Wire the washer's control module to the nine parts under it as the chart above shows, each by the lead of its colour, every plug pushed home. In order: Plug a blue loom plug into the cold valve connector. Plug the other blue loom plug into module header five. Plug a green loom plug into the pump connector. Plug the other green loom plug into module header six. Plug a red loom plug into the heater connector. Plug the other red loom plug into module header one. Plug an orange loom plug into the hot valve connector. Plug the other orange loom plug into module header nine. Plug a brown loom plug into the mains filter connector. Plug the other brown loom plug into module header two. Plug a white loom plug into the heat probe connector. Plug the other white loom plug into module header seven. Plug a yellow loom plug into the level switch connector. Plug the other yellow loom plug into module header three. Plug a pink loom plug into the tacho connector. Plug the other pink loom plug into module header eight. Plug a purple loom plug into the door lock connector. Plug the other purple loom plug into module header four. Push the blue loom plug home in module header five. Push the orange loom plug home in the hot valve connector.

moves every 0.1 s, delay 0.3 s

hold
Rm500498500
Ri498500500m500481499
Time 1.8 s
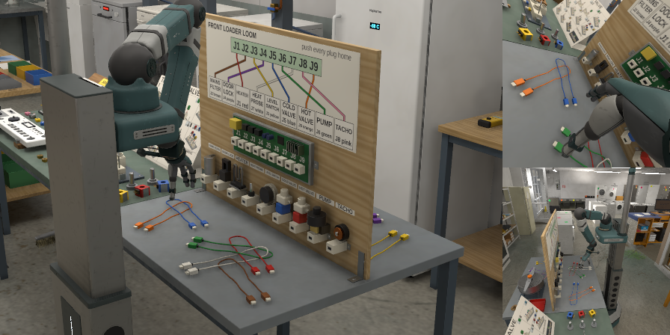C519 R444704786500600500536500593096t515488623i521606624m504606625e453574797

Ri496500500m500456485
Ri495500500m501444462
Rm502457456
Ri498500500m502481468
hold
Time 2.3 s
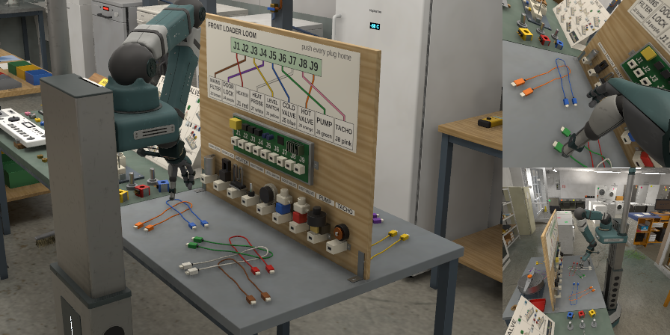C519 R444704786500600500536500593087t515488623i519605624m504574618e453574797

Rm501498493
Rt500501500i499499500m500500495
R502495508t500511501i499489501
R506488520t500514501
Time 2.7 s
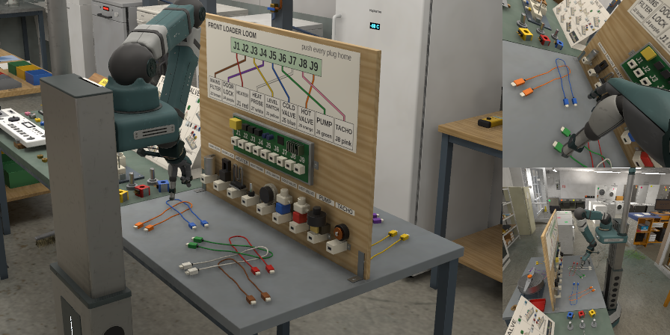C519 R444704786500600500536500593072t515488623i516605624m506544579e453574797

R510479533t500515501i500485501
R513470544t500513500i500487500
R513459543500501501500t500513500i500487500
R511448535500503503500t500513500i500489500
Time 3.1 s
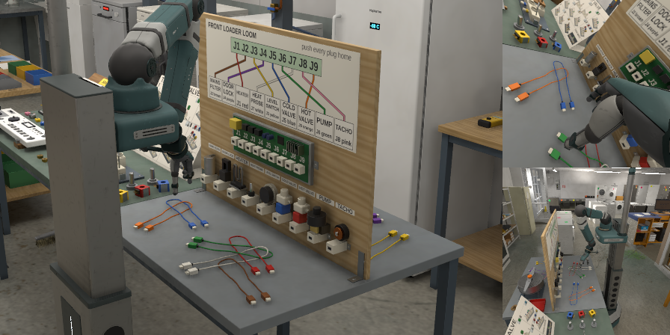C519 R446701792499600500536500593055t515499624i515595625m506544575e452569796

R507441524500506505500t500512500i500488500
R504438515500507506500t500510500i500489500
R503436510500508506500t500508500i500495500
R502436507499508506500t500502500i500496500
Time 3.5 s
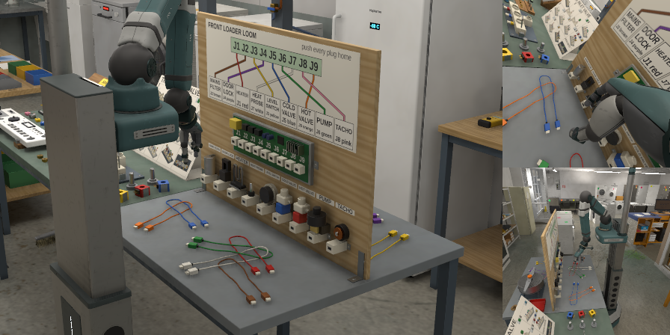C519 R452681808496600500539501592032t515514624i515579625m506544575e447544784

R502435506499508506500t500502500
R502435505500508505500t500504499i500493499m500500499
R501436502500508505500t501515497i502483496m500500497
R500436501499508506500t500501500i500501500m500499500
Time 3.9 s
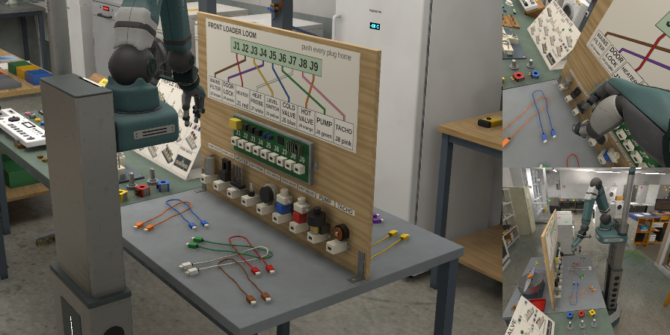C519 R452657812489599501548505588020t515522624i515572625m506544574e438521758

R500435501499508506500m500500501
R500435501499508506500
R500436502499508505500
R501437504499508505500i500501500
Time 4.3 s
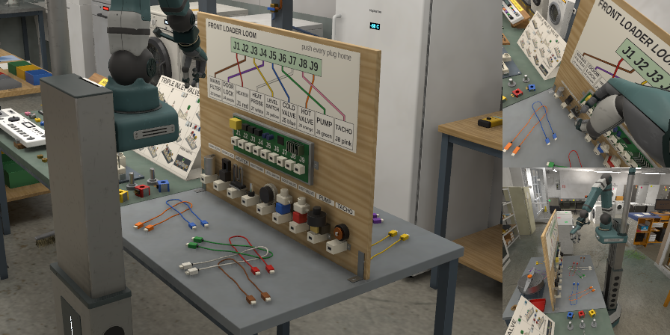C519 R452625814480598503559510580009t516529623i516563624m506543573e427511730

R501445505499507505500t500499500
R501458504499505504500
R500475503499503502500
R500490501
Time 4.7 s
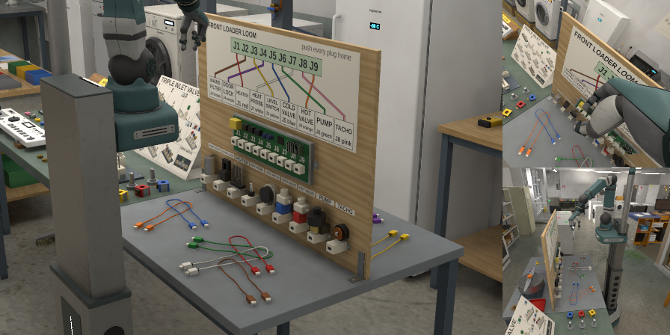C519 R452600814473596505567514573017t515524624i515570625m506544574e421511713

hold
R500500500
hold
R500501500
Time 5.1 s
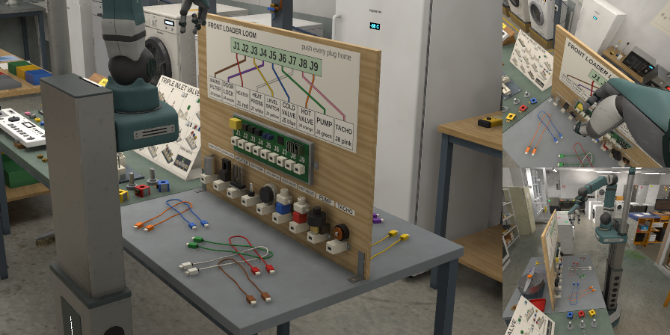C519 R453588816470595506570518569018t515524624i515570625m506544574e420511710

R500505500e500504500
R500509500e500509500
R500512500e500513500
R500515500e500516500
R500519500e500519500
R500523500e500521501
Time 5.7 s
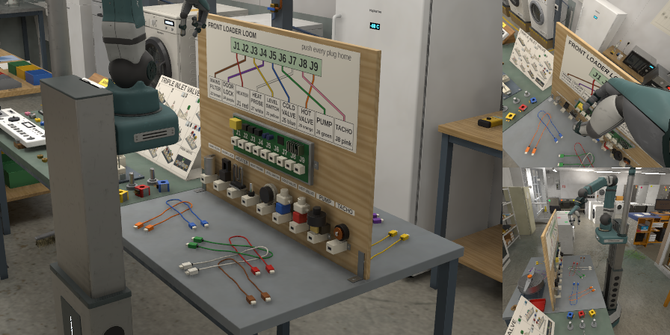C519 R453591816470595506570518570018t515524624i515570625m506544574e420513710

R500526500e500521501
R500524500e500521501
R500521500e500521500
R500522500e500521500
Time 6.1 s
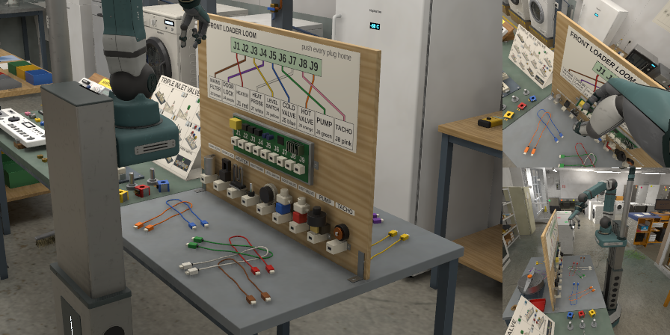C519 R453599816470595506570518570018t515524624i515570625m506544574e420521710

R500521500e500521500
R500521500e500521500
R500520500e500521499
R500520500e500521499
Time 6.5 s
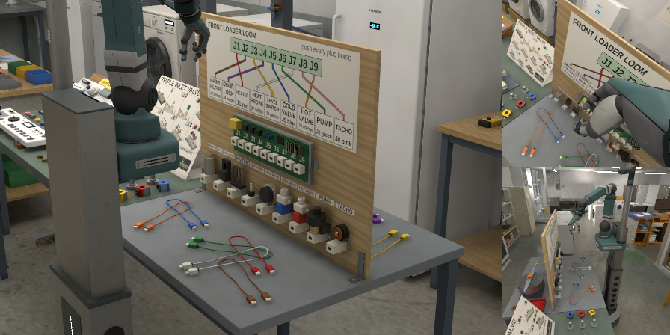C519 R452609816470595506570518570018t515524624i515570625m506544574e420530711

R500521500e500521500
R500521500e500521499
R500521500e500521499
R500520499e500521499
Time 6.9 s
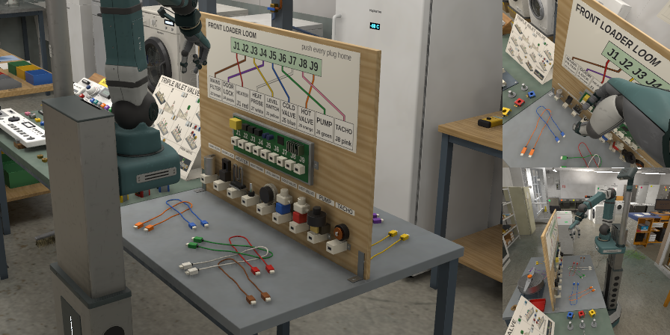C519 R452618816470595506570518570018t515524624i515570625m506544574e420539711

R500519499e500521499
R500520500e500521500
R500522500e500521501
R500521500e500521500
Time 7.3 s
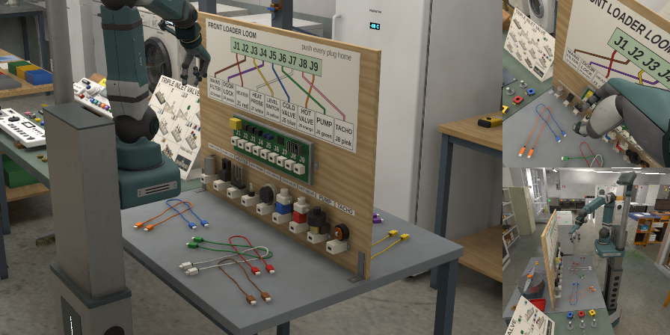C519 R452627816470595506570518570018t515524624i515570625m506544574e420549710

R501521500e500521500
R500521500e500521500
R500521500e500521500
R500520500e500521499
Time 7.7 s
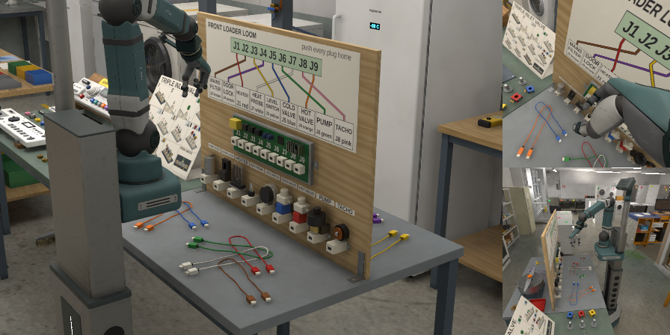C519 R452636816470595506570518570018t515524624i515570625m506544574e420558710

R500521500e500521500
R500521500e500521500
R500521500e500521500
R500520500e500521499
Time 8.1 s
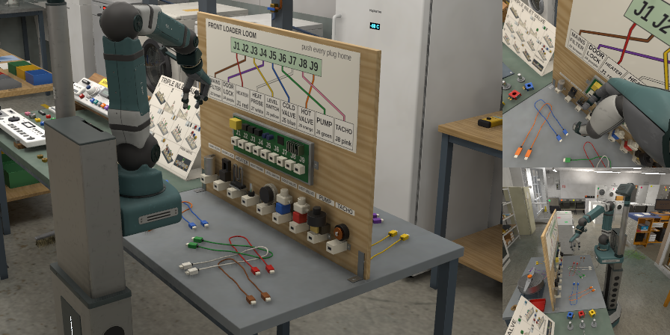C519 R452647816470595506570518570018t515524624i515570625m506544574e420567711

R500520500e500521499
R500520500e500521499
R500518500e500521499
R500515500e499521498
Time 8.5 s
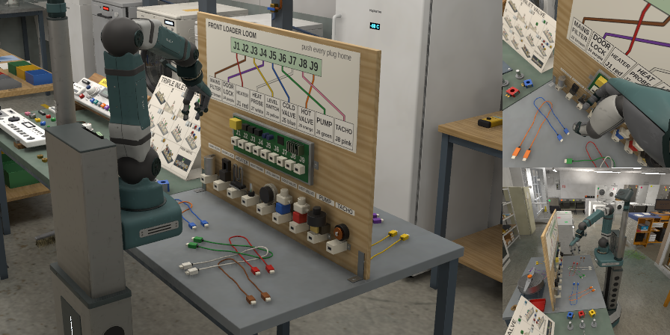C519 R452655816470595506570518570018t515524624i515570625m506544574e420576711

R500511500e499515499
R500506500e500507499
hold
hold
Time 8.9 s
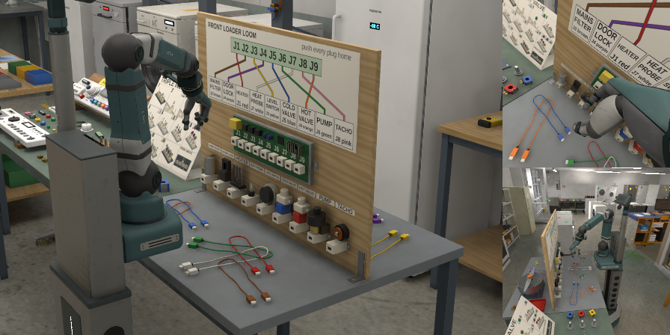C519 R452663816470595506570518570018t515524624i515570625m506544574e420585710

hold
B495500506
B485500521
B473499537
B468499545
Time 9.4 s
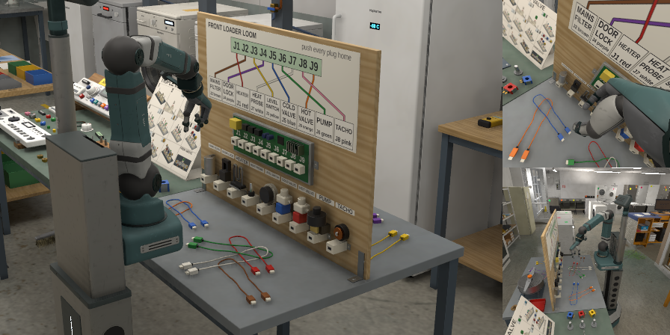C519 R452664816470595506570518570018t515524624i515570625m506544574e420587710

B471499538
B484500521
B496500513
B502500522
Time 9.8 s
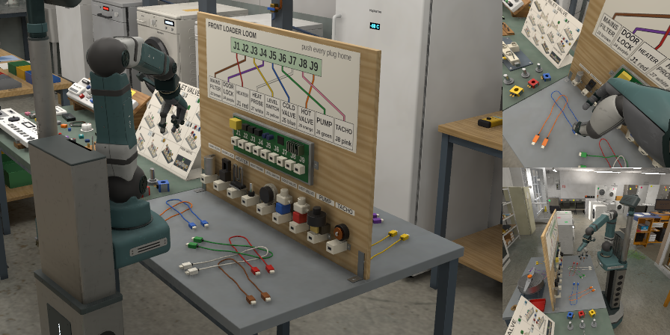C519 R431664812470595503562517577018t515524624i515570625m506544574e412587705

B501500539
B500500550
B500500548
R501501500500500500500 B500500537
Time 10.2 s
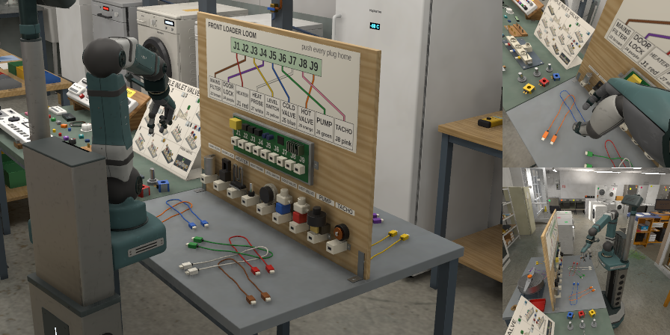C519 R423664813469595500556518581018t515524624i515570625m506544574e409587703

B500500519
B506500504
B519500498
B534500498
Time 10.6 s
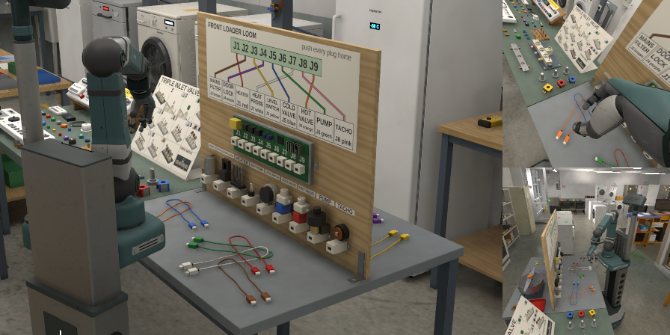C519 R409664815470595496546518587018t515524624i515570625m506544574e409587704

R503501504 B547500498
B555500498
B557500499
B554500499
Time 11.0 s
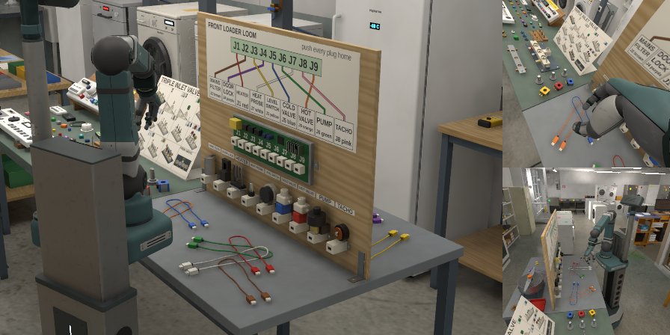C519 R413664820470595497546517587018t515524624i515570625m506544574e414587710

B547500500
B535500500
B519500500
hold
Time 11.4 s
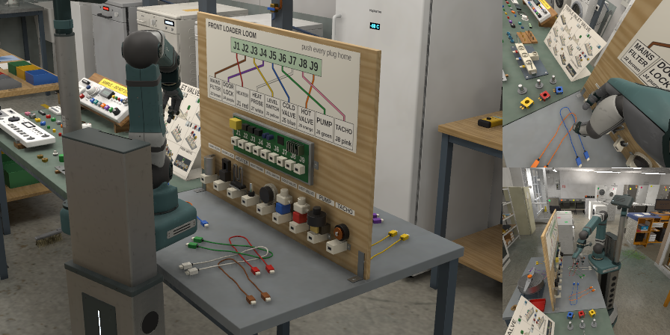C519 R429664840470595497546518587018t515524624i515570625m506544574e429587729

hold
hold
hold
hold
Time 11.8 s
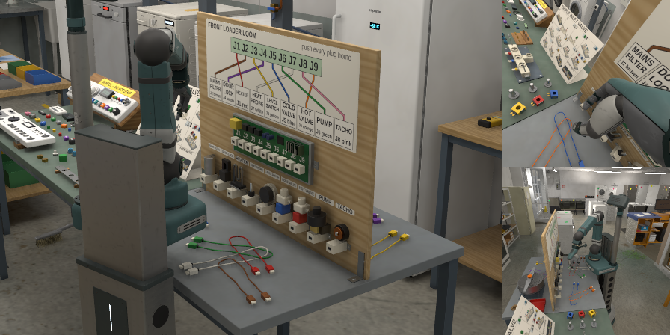C519 R435664847470595497546518587018t515524624i515570625m506544574e435587737

hold
R500505500496495498500
R500511500492490495500
R500517501488485494500
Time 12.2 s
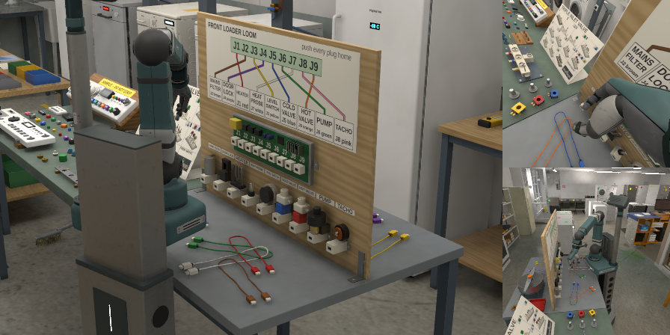C519 R435664847470595497546518587018t515524624i515570625m506544574e435587737

R499520500485481493500
R499523500483478493500
R500524500483478494500
R500524499484478496500
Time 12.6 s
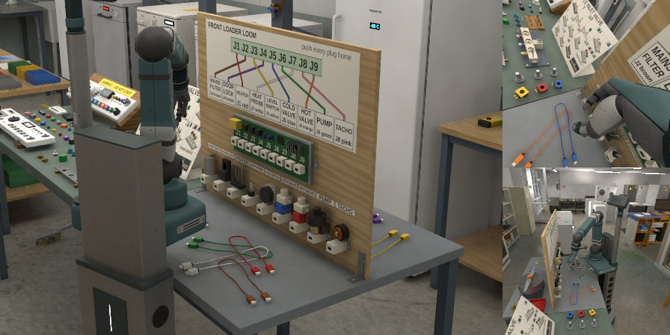C519 R435670846479595479532527591018t515524624i515570625m506544574e435587743

R499523499484477497500
R499523499484476498500
R499524499484477499500
R499524498484477501500
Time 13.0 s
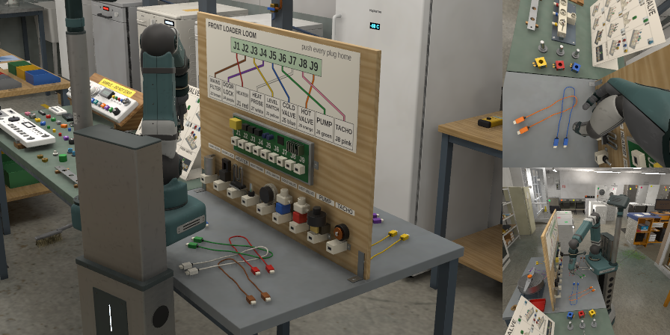C519 R436678845495589454508546588018t515524624i515570625m506544574e436587760

R499524498484477502500
R500523498484477503500
R500524497483477504500
R500524497484477506500
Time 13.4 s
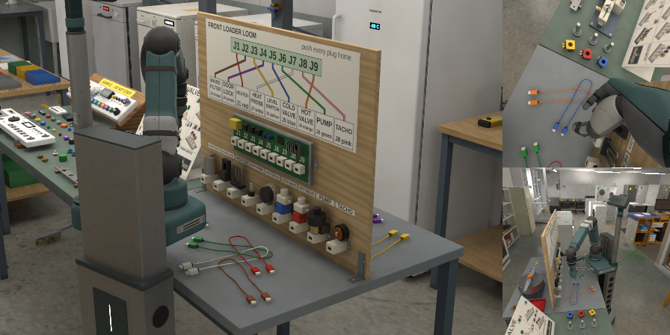C519 R436689844518573434476568569018t515524624i515570625m506544574e436592777

R500524497484478507500
R500523496484479508500
R500523496484479509500
R500523497483480510500
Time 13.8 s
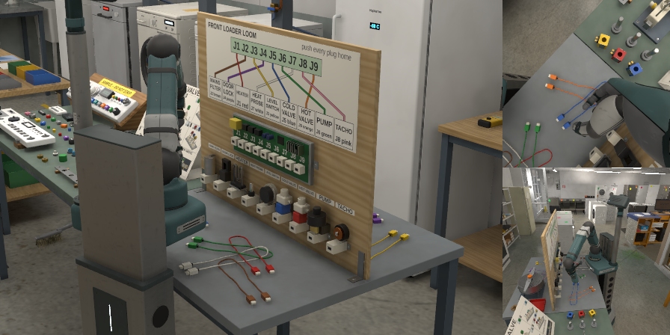C519 R437698843535560428454578542018t515524624i515570625m506544574e435600793

R501524497483480511500
R501524496483481512500
R501523495483482513500
R501523496483483514500
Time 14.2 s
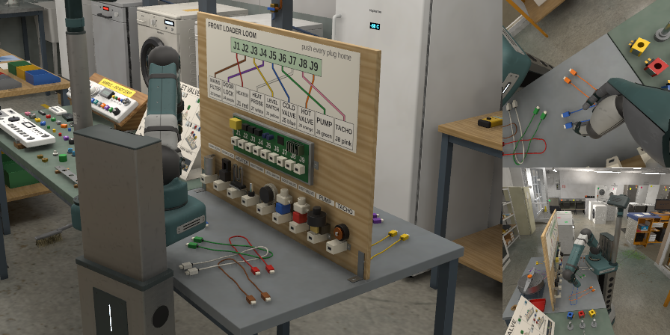C519 R437708841551548429435576505018t515524624i515570625m506544574e434611807

R501523496482484515500
R501523496482485516500
R501524496482486517500
R501523496482488518500
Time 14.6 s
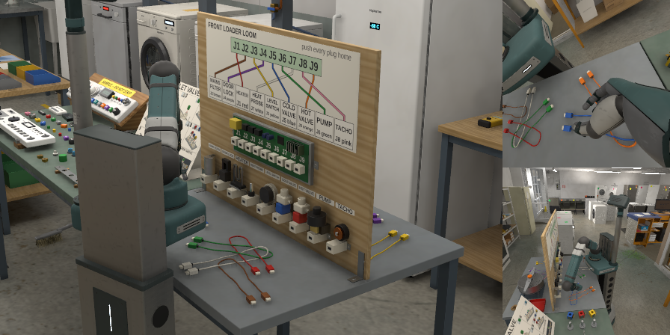C519 R438718840561542433425558468018t515524624i515570625m506544574e432624818

R501522497483489517500
R501518497486492515500
R501513498490495511500
R500506499494498506500
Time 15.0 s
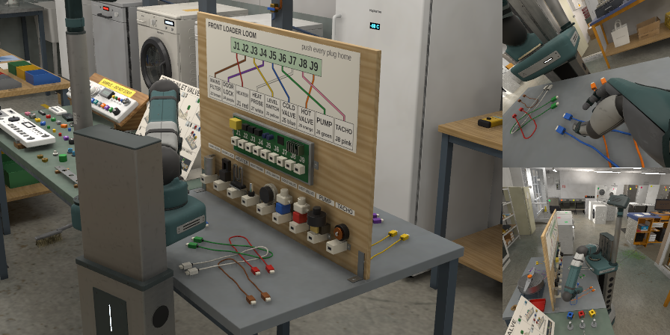C519 R439729838564541435424520438018t515524624i515570625m506544574e431641827

R500502499
R499500499500500500500
hold
R500500500
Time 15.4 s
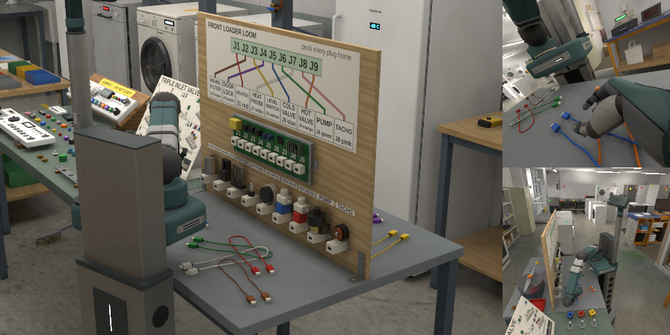C519 R439733837562541434427501432018t515524624i515570625m506544574e430651830

hold
R503501494
R507503484500502500500
R511505474500503501500
R513506468500503501500
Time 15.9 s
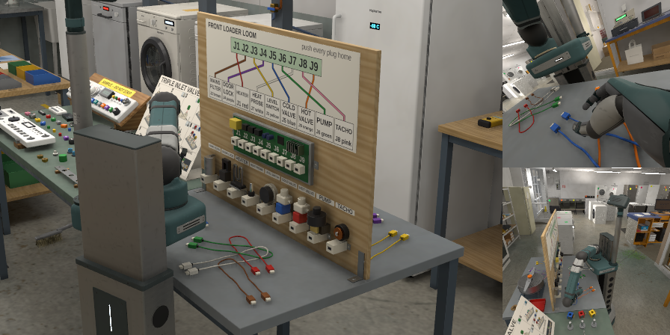C519 R439734837563541434427501432018t515524624i515570625m506544574e430651830

R515508466500504501500
R516512468500505501500
R514514475500505501500
R510512485500504500500
